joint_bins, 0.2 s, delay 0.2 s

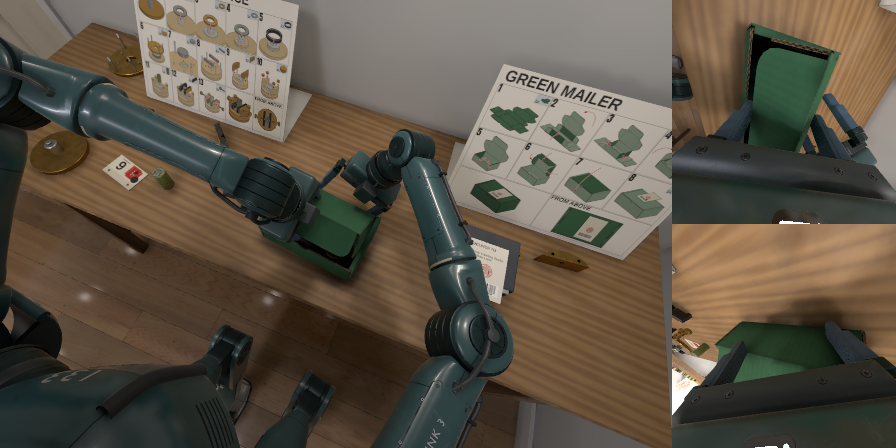R joints 82 15 -80 56 107 -84 36, 557 -25 54, -19 45 -87, -1 -89 -45, 110. L joints 118 16 -111 106 -88 69 -3, 454 15 119, 35 -1 -94, 94 -2 35, 79. Torso joints 293. Base. Camera 235 -149 648, 39 17 -90, 46 -89 3

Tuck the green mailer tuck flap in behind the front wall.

128 128 128 129 128 128 128 255 128 128 126 134 124 125 135 152 128 128 128 128
